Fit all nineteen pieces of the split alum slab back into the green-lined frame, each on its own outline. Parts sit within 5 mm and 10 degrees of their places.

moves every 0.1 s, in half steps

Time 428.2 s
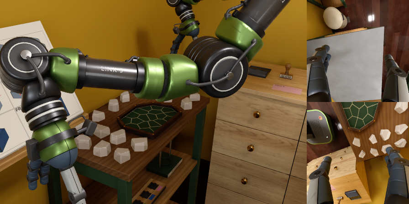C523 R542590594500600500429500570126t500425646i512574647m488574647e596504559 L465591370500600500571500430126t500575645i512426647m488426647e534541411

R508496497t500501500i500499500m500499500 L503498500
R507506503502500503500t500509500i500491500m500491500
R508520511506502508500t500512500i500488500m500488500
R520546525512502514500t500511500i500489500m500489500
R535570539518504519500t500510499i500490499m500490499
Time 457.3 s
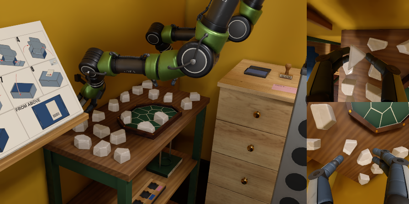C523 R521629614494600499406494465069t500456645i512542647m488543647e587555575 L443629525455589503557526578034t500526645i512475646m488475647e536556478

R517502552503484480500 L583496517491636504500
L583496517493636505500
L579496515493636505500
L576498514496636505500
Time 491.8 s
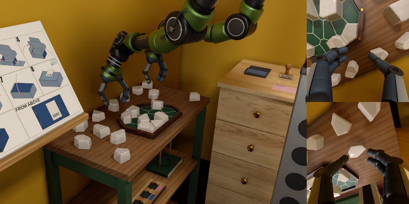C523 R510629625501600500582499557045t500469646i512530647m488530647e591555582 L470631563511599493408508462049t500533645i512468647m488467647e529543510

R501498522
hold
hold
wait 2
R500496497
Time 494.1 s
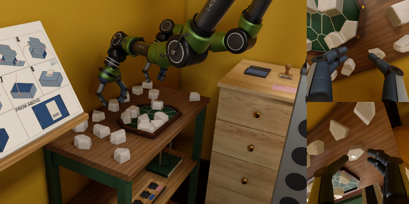C523 R510629626500600500584500554045t500469646i512530647m488530647e593569582 L467631562511599500413509451049t500533645i512468647m488467647e531560505

L438500478529418514500
L431502475532410517500
L435504478528414519500
L446508479523426518500
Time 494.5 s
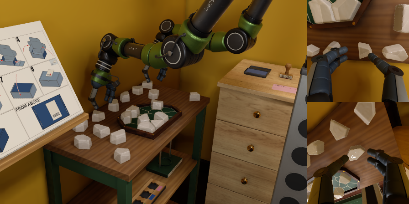C523 R510629626500600500584500554045t500469646i512530647m488530647e593569582 L456632560497598519444514418049t500533645i512468647m488467647e528559503

L464510487516448516500
L480510492510468510500
L491506494
hold
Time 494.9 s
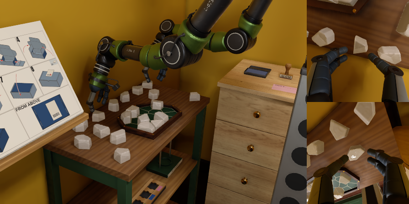C523 R510629626500600500584500554045t500469646i512530647m488530647e593569582 L452634559488597523459516410049t500533645i512468647m488467647e527559502

hold
hold
L502506499500498500500
L502512499
L500526500498498501500
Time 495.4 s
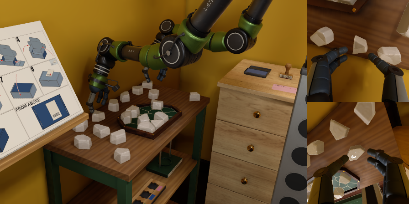C523 R510629626500600500584500554045t500469646i512530647m488530647e593569582 L452635558487597523460516410049t500533645i512468647m488467647e526559502

L500538500
L502546499
L502546499
L500538497
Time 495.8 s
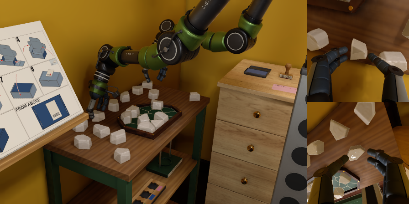C523 R510629626500600500584500554045t500469646i512530647m488530647e593569582 L451642559487597522460515410049t500533645i512468647m488467647e524557504

L502528496
hold
L502506499
hold
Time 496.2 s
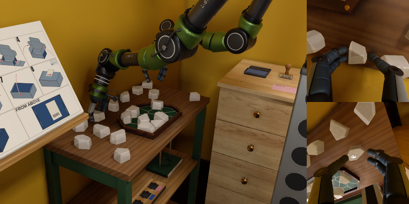C523 R510629626500600500584500554045t500469646i512530647m488530647e593569582 L452645559487597522460515410049t500533645i512468647m488467647e523556506

hold
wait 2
L502498496t500495500i500505500m500505500
L502498496500498500500
Lt500495500i500505500m500505500
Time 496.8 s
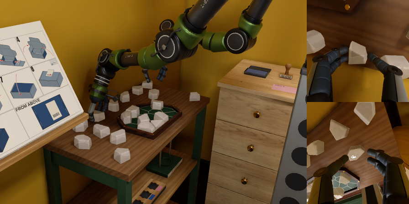C523 R510629626500600500584500554045t500469646i512530647m488530647e593569582 L452645559487597522460515409043t500530646i512471647m488470647e523556506

L503498498t500495500i500505500m500506500
Lt500499500i500505500m500501500
Lt500498499i500501499m500502499
Lt500494498i500503499m500505498
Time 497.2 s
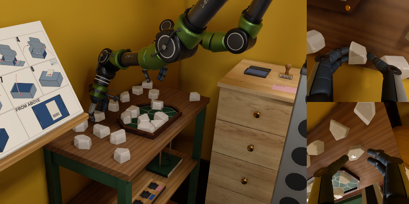C523 R510629626500600500584500554045t500469646i512530647m488530647e593569582 L452645559487597522461515409039t500529645i512473646m488472647e523556506

L500496497t500489497i500505498m500508498
L500490497i500507498
L500482497
L503468498i500507499m500508498
L504450499
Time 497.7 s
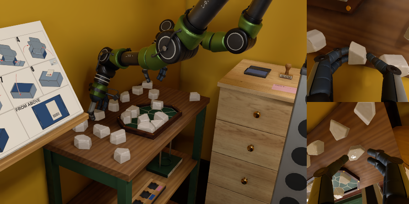C523 R510629626500600500584500554045t500469646i512530647m488530647e593569582 L452643558487597522461515409038t500528645i512473646m488472646e524557505

L511434502503496500500
L523426508504490499500
L552432525507474500500
L583446541510460500500
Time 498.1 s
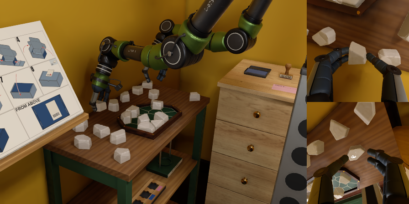C523 R510629626500600500584500554045t500469646i512530647m488530647e593569582 L454633560486596523466517408038t500528645i512474646m488472646e528560502

L616464560514442502500
L637480572517430503500
L650488580521422505500
L654492579522420507500
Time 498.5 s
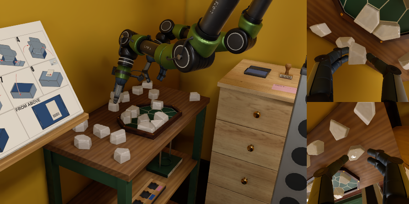C523 R510629626500600500584500554045t500469646i512530647m488530647e593569582 L474628571475594525499525403038t500528645i512474646m488472646e537563503

L650498573519422509500
L641504564512428506500
L617516544505442504500
L589522528500456500500
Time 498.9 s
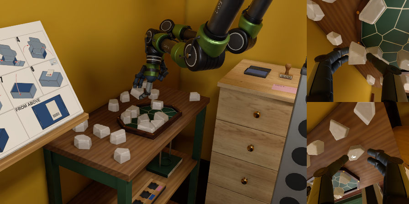C523 R510629626500600500584500554045t500469646i512530647m488530647e593568582 L496629582462590519535533412038t500528645i512474646m488472646e545563507

L554524511
L528520502
L512514496
hold
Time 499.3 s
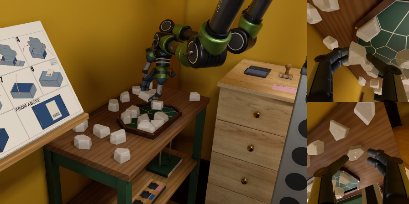C523 R510629626500600500584500554045t500469646i512530647m488530647e593568582 L503632583460591514545533417038t500528645i512474646m488472646e547562510

L502502496502500499500
hold
hold
L500502497
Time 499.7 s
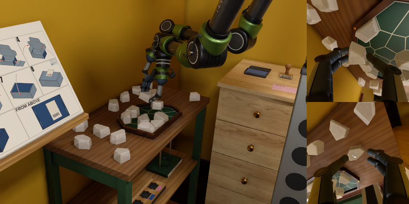C523 R510629626500600500584500554045t500469646i512530647m488530647e593568582 L503633583461591514545533417038t500528645i512474646m488472646e547562509

L500506497
L502518496
L500526497
L502534496
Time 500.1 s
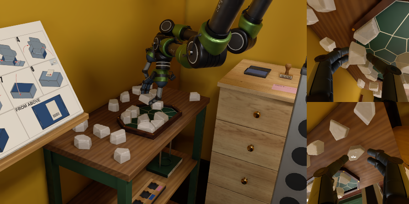C523 R510629626500600500584500554045t500469646i512530647m488530647e593568582 L503636583461591514545533417038t500528645i512474646m488472646e547562510

L502536499
L502532499
L502526499
L500516497
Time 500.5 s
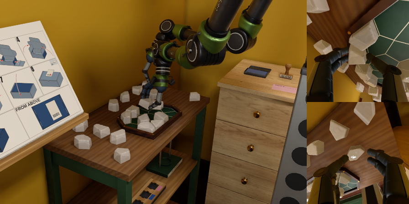C523 R510629626500600500584500554045t500469646i512530647m488530647e593568582 L503641583461591514545533417038t500528645i512474646m488472646e546561511

L500510497
hold
hold
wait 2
Rt500496500i500504500m500504500 Lt500495499i500504499m500504499
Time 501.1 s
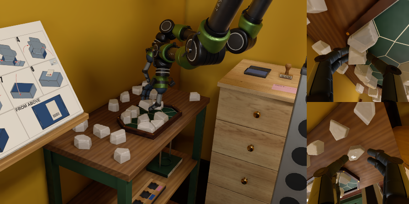C523 R510629626500600500584500554045t500469646i512531647m488530647e593568582 L503642583461591514545533417038t500528645i512474646m488472646e546561512

Lt500501500i500501500m500501500
Rt500496500 Lt500502500i500498500m500498500
Lt500502500i500497500m500497500
Lt500501500
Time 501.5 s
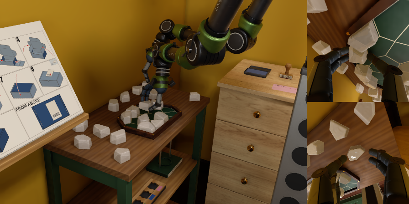C523 R510629626500600500584500554052t500465646i512534647m488534647e593568582 L503642583461591515545533417042t500530645i512472647m488470646e546561512

hold
Li500498500
L500498500t500501500
L500492500
L500482500
R502498496500506500500 L499466498
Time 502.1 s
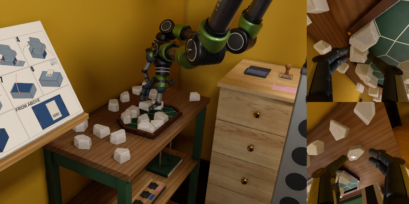C523 R510629626500600500584500554053t500464646i512534647m488534647e593568582 L503641583461591515545533417045t500531645i512470647m488469646e546561512

R500500493500518497500 L499448498
R498502487504542492500 L495434493506488501500
R496506481506572484500 L492430481510472503500
R496510473506592481500 L486442463516446506500
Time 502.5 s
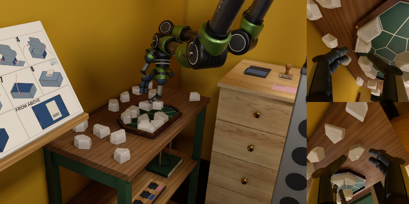C523 R510630625506600501595494532053t500464646i512534647m488534647e594569580 L502631582459590514551536422045t500531645i512469647m488469646e547562509

R495514472503598480500 L481460442520420511500
R494516475504584485500 L477478426521396512500
R494516482502560489500 L475488413515382511500
R497512490501536494500 L474496405510372503500
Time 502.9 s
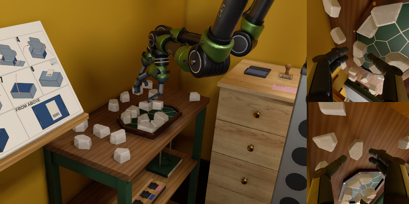C523 R509633621515599498598485489053t500464646i512534647m488534647e593570577 L498627571450586497581546464045t500531645i512469647m488469646e548566501

L474502401503368493500
L474506398502366482500
L474508391504366470500
L477510384511366463500
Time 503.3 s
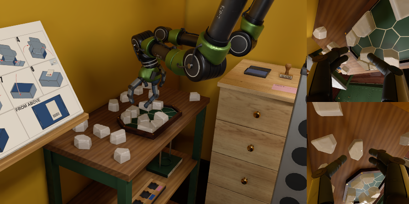C523 R509634621515599497597485484053t500464646i512534647m488534647e593570577 L494629554472591469588537529045t500531645i512469647m488469646e544567496

R500498497 L476510377521368461500
L479508370528368468500
L479506363532368480500
L478504356529366492500
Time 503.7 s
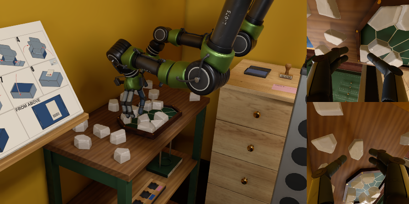C523 R509634621515599497598485484053t500464646i512534647m488534647e593570577 L491630534510597477548515586045t500531645i512469647m488469646e545571481

L477504350523366501500
L472504346516366506500
L464506342512366504500
L459510350511376502500
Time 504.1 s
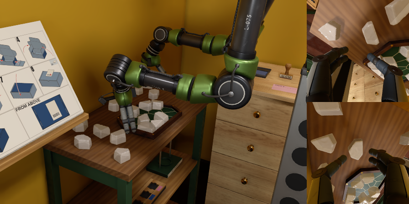C523 R509633621515599497598485484053t500464646i512534647m488534647e593570577 L486631510519598500476505597045t500531645i512469647m488469646e560574467

L459514363510390500500
L466518389510414500500
L477518423507442500500
L488514455504468502500
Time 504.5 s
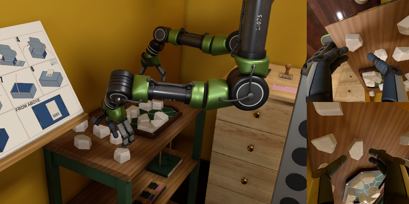C523 R509633621515599497598485484053t500464646i512534647m488534647e593569577 L481634493516598514435500576045t500531645i512469647m488469646e569574466

hold
hold
hold
hold
hold
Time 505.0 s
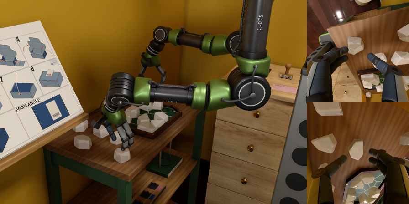C523 R509633621515599497598485484053t500464646i512534647m488534647e593569577 L480634492515598515432499574045t500531645i512469647m488469646e570574466

hold
hold
R504498499 L501500502
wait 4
R500506500
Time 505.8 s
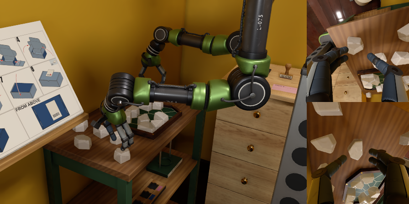C523 R509633621515599497598485484053t500464646i512534647m488534647e593570577 L480635492515598515433499574045t500531645i512469647m488469646e570574466

R500514500500502500500
R500528500
R501538502499502498500
R501546502
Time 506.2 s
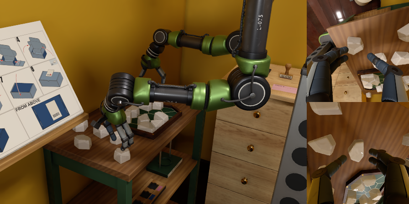C523 R509637621515599497597484483053t500464646i512534647m488534647e592569577 L480635492515598515433499574045t500531645i512469647m488469646e570574466

R503548500
R502540499
R502528499
R502516499
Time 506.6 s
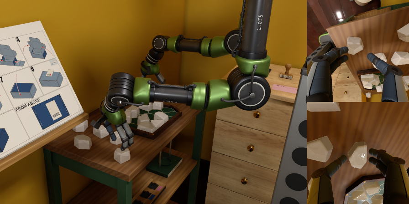C523 R509644621516599497597484483053t500464646i512534647m488534647e591569578 L480635492515598515433499574045t500531645i512469647m488469646e570574466

hold
hold
hold
hold
Rt500505500i500495500m500495500
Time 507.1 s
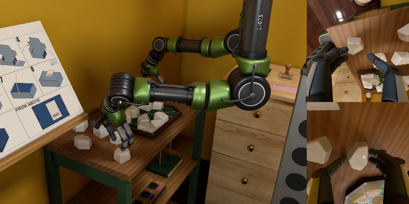C523 R509645621516599497597484483053t500464646i512534647m488534647e591569578 L480635492515598515433499574045t500531645i512469647m488469646e570574466

R502498499501500502500
Rt500505500i500495500m500494500
Rt500505500i500495500m500494500
Rt500501500i500499500m500499500
Rt500505499i500497499m500497499
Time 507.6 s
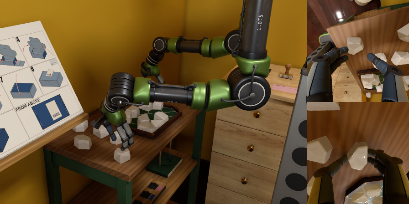C523 R509645621515599497597485483044t500468646i512530647m488529647e591569578 L480635492515598515433499574045t500531645i512469647m488469646e570574466

R503498500t500509497i500494498m500494498
R503494500t500511497i500492498m500492498
R503484500
R502470499t500510498m500492498
R500450497500498500500
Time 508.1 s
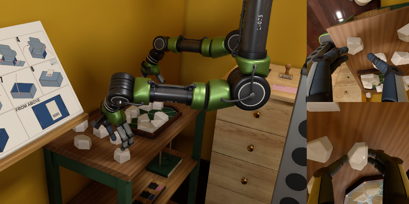C523 R509643621515599497597485483042t500470645i512530646m488529647e592569577 L480635492515598515433499574045t500531645i512469647m488469646e570574466

R499432496502494499500
R497424485502476499500
R495428472500456497500
R490446451499426496500
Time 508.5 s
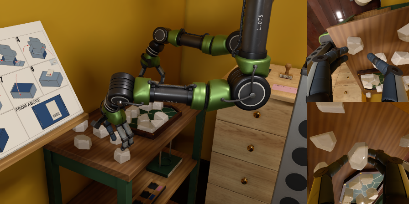C523 R508633619516599499598484493042t500470645i512530646m488529647e593570576 L480635492515598515433499574045t500531645i512469647m488469646e570574466

R485466437500400493500
R480482423501378494500
R478492417503368493500
R477496413505364497500
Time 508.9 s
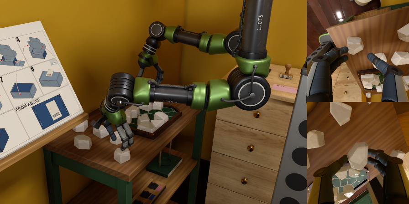C523 R506629609517598511585480549042t500470645i512530646m488529647e590569575 L480635492515598515433499574045t500531645i512469647m488469646e570574466

R477496413506362498500
R479496415507362500500
R479496415507362500500
R479496415510362500500
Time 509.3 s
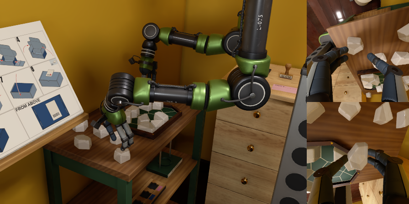C523 R502628596504597524528476593042t500470645i512530646m488529647e587568572 L480635492515598515433499574045t500531645i512469647m488469646e570574466

R479494415511362502500
R480494416515362504500
R480492416517364507500
R481492418519364509500
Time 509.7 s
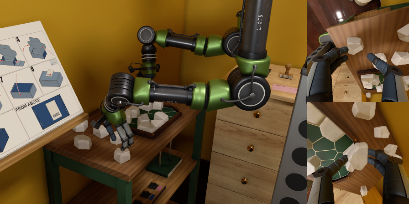C523 R497628582483595527457468584042t500470645i512530646m488529647e585568568 L480635492515598515433499574045t500531645i512469647m488469646e570574466

R481492418517366510500
R484494418515366511500
R482496420511364509500
R483496421508364504500
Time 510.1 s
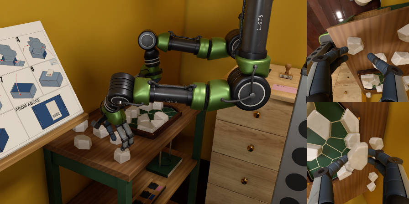C523 R494627569461591514415458531042t500470645i512530646m488529647e587569564 L480635492515598515433499574045t500531645i512469647m488469646e570574466

R483498421505364497500
R483500421505364487500
R483502421508366480500
R484508423515370472500
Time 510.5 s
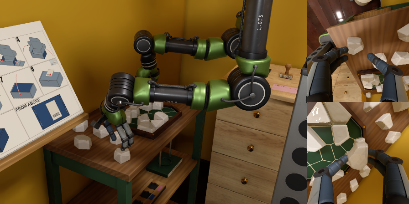C523 R490627556465593487415462463042t500470645i512530646m488529647e582567561 L480635492515598515433499574045t500531645i512469647m488469646e570574466

R487510426520378469500
R489516437522396472500
R492522451522420479500
R498524470515450487500
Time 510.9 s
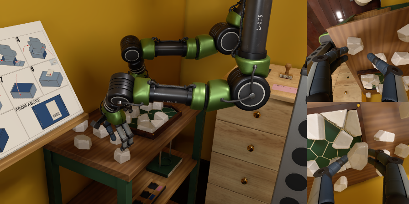C523 R488630545489598484448480417042t500470645i512530646m488529647e570561554 L480635492515598515433499574045t500531645i512469647m488469646e570574466

R500520483508472494500
hold
R502506499
hold
